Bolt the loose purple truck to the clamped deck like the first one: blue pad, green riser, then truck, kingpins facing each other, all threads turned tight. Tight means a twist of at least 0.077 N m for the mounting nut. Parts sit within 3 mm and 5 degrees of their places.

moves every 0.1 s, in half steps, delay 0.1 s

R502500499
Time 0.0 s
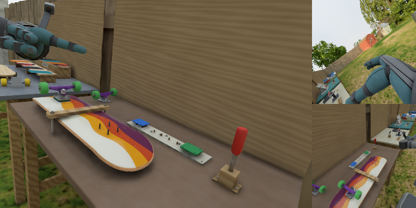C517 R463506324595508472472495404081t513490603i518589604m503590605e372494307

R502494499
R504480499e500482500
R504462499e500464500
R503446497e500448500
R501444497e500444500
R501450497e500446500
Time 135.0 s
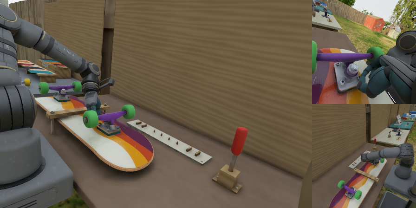C517 R455570408540591489497489401000t515533590i516542591m506537558e390499384

R492454507
R499468503
R502482499
hold
hold
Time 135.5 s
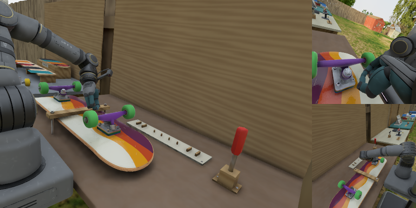C517 R453562410540591489497490401000t515533590i516542591m506537558e390497381

hold
hold
R502490499e501490502
R502474499e501474502
R502454499e500456500
R504444499t500501499e500448500
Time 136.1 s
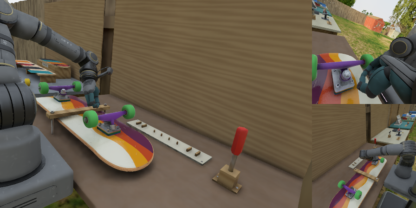C517 R453560410540591489497489401000t515533590i516542591m506537558e390495381

R504442499e500446500
R504452499e501448502
R502468499i500499499e501464502
R502486499
hold
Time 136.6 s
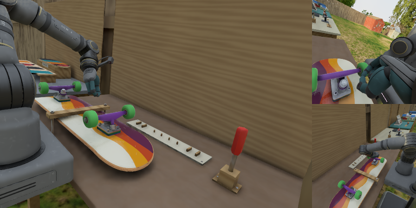C517 R453550410540591489497490401000t514533590i516542591m506537558e390484381

hold
hold
B498494500
B494482500
B488467500
B484455500
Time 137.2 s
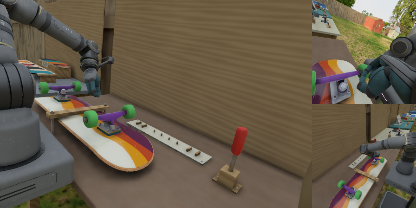C517 R455550406540591489497489401000t515533590i516542591m506537558e392484378

B483451500
B485455500
Rt500502499 B488465500
B493481500
Ri500498499
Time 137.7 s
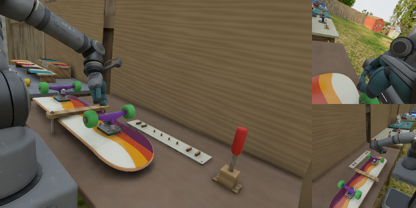C517 R466549385540591489497490401000t514533590i516542591m506537558e403484358

hold
hold
hold
hold
hold
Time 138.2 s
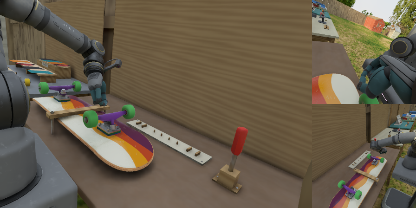C517 R466549385540591489497490401000t514533590i516542591m506537558e403484356

R506500498500498500500
R529500492501486504500
R559498486502472506500
R593498476501458510500
R615498471500446513500
R631500467501440515500
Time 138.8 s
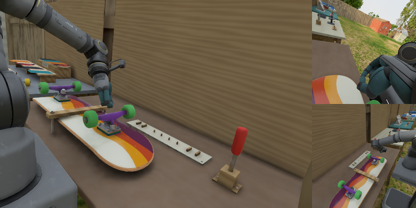C517 R473549383538592495510490401000t514533590i516542591m506537558e406481354

R634500466499436515500
R636498465498434513500
R637498467496434512500
R639498467496434512500e579470466
R639500468494434513500
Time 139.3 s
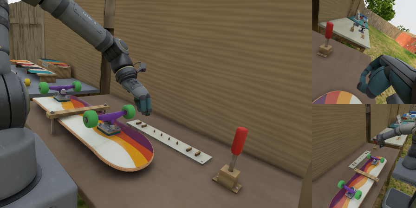C517 R501549377527596509553493416000t514533590i516542591m506537558e418473347

R639500468494434513500
R637500469493434511500
R637498469491434510500
R637496469490434508500
R637496469489434506500
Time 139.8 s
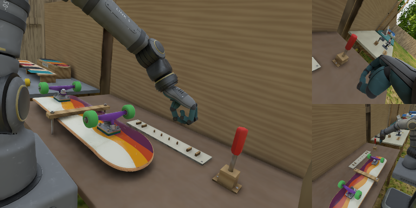C517 R529550371511599513587497450000t514533590i516542591m506537558e436470344

R637498469489434504500
R637498469489434504500
R636500470488434502500
R632510471490436501500
R624522472490440501500
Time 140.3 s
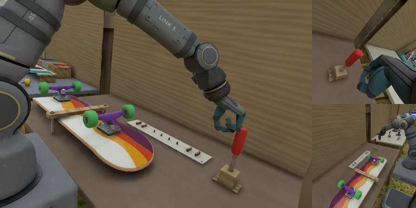C517 R557549364501600506600499496000t514533590i516542591m506537558e458475344

R602532477494452500500
R576536482496464499500
R545526491497478499500
hold
hold
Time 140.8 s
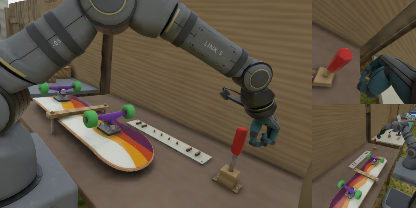C517 R577555360499600500596501529000t514533590i516542591m506537558e478487337

hold
R500500500
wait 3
R499500503
hold
R499500503
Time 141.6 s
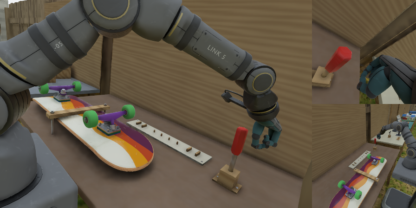C517 R577556360500600500595500531000t514533590i516542591m506537558e479488337

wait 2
Rt501501500i500500501
Rt500495506i499508508m499499507
Rt499481514i497525515m498507529
Rt500467514i499538512m497528543
Rt497464507i500535504m497550537
Rt500475500i504521498m500545518
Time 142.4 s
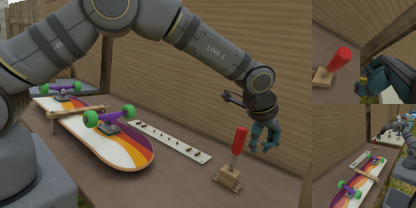C517 R577556360500600500595500531027t514515603i513567606m504543587e479488337

Rt499487498i504510498
Rm501511500
Rm500505500
Rm500502500
R496502506500498500500t500505501i500492501m500495499
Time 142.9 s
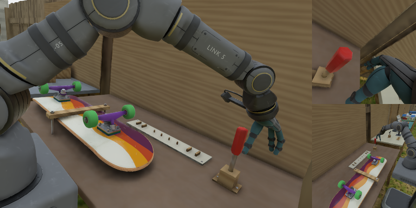C517 R577556360500600500595500531081t513490603i518589604m503589606e479488337

R490504520500496500500t500511501i500486501m500489499
R482508534500494500500t500515501i500486501m500488500
R480510541502494499500t500513500i500488500m500487500
R478512541502494499500t500511500i500495500m500488500
R482510538t500505500i500496500m500495500
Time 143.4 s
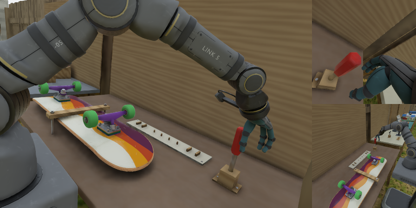C517 R574557365500600500594500534054t513506605i518571606m504574605e478487338

R483508536500496500500t500501500i500500499
R486504532t500504500i500496500m500499500
R487502530t500501500i500499500
R487502530t500503500i500497500
R490502525t500508500i500494500m500497500
